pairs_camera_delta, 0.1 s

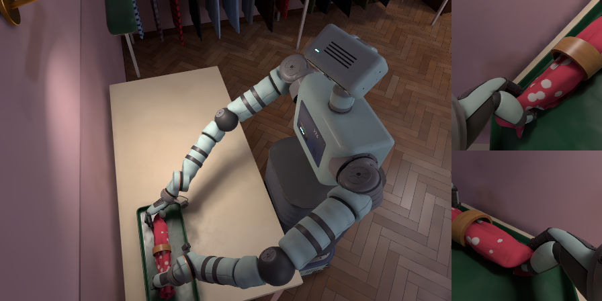R -264 286 1166, -6 91 41, -94 8 -32, 6, tips 13 29 104, 18 46 106, 3 49 105. L -206 451 1053, -1 55 84, 97 -21 15, 13, tips 14 -28 102, 18 -50 104, 4 -56 104. Base. Camera 1133, 0 -59 -81

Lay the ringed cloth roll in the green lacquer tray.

R: position x=+0 y=+0 z=+0 grip=-1 thumb thumb_x=+0 thumb_y=+0 thumb_z=+0 index index_x=+0 index_y=+0 index_z=+0 middle middle_x=+0 middle_y=+0 middle_z=+0 | L: position x=+0 y=+0 z=+0 rotation rx=+0.0 ry=+0.0 rz=+0.0 grip=+3 thumb thumb_x=-1 thumb_y=+3 thumb_z=+2 index index_x=+0 index_y=+0 index_z=+1 middle middle_x=+0 middle_y=+0 middle_z=+0 | base forward=+0 left=+0 turn_left=+0.0
